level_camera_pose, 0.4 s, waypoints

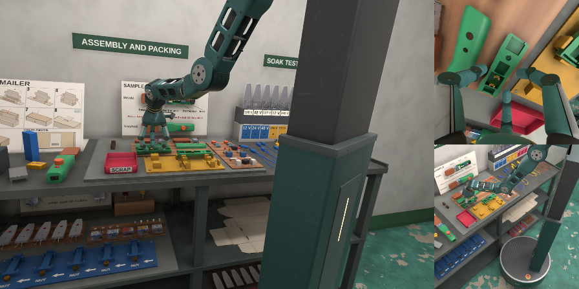R -232 309 1004, 0 100 0, 32 0 -95, 57, tips 0 -48 153, 25 15 152, -29 16 152. Base. Camera 357, 2 27 96, 100 -8 0
R442577501500600500532500405057t500500500i500500500m500500500 B500500500

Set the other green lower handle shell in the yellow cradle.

R442580501500600500532500405058i500501500
